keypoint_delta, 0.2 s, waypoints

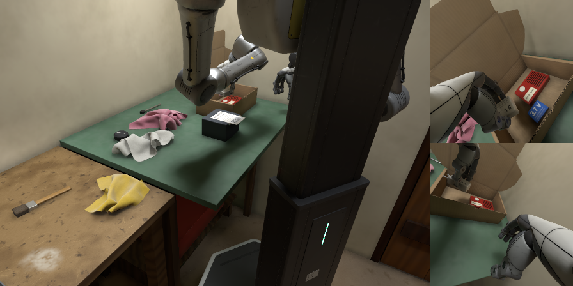R 311 438 1202, 0 100 0, -44 0 90, 63, tips 12 11 134, 25 90 135, 7 90 135, -11 91 132. L 63 427 1222, 0 100 -1, 65 0 -76, 35, tips 14 -22 134, 25 -73 135, 7 -73 135, -11 -73 131. Base. Camera 1350, 1 50 87, 100 -3 0

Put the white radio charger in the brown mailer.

R500500500502500495498500503t500500500i500500500m500500500r500500500 L501529502492501513512501491t498482497i499509498m500504499r500503499 B500500500
